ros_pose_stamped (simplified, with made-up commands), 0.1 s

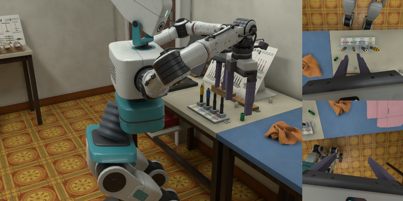R 306 -405 242, 0 0 -100, 0 -100 0, 128. L 439 9 146, -8 -3 -100, -37 93 1, 35. Base. Camera -241 -1393 718, 22 90 -39, 97 -24 -2
right_pose: {position: {x: 0.3058, y: -0.4048, z: 0.2425}, orientation: {x: 1.000, y: 0.000, z: 0.000, w: 0.000}}
right_gripper: {position: 0.1280}
left_pose: {position: {x: 0.4387, y: 0.0091, z: 0.1459}, orientation: {x: 0.190, y: -0.981, z: 0.005, w: 0.041}}
left_gripper: {position: 0.0347}
base: {forward: 0.0000, left: 0.0000, turn_left: 0.000}

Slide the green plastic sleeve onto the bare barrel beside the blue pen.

right_pose: {position: {x: 0.3058, y: -0.4045, z: 0.2424}, orientation: {x: 1.000, y: 0.000, z: 0.000, w: 0.000}}
left_pose: {position: {x: 0.4635, y: -0.0236, z: 0.1351}, orientation: {x: 0.313, y: -0.948, z: 0.020, w: 0.060}}
